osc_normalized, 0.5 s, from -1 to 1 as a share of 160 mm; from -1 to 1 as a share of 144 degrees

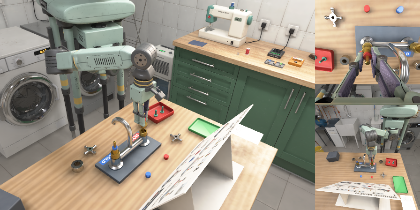R 703 -96 132, 1 -1 -100, 31 -95 1, 17. Base. Camera 1291 -498 681, -65 52 -56, 59 80 6

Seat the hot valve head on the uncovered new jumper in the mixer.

[-0.001, 0.001, -0.076, 0.000, 0.000, 0.000, 1.00, 0.000, 0.000, 0.000]
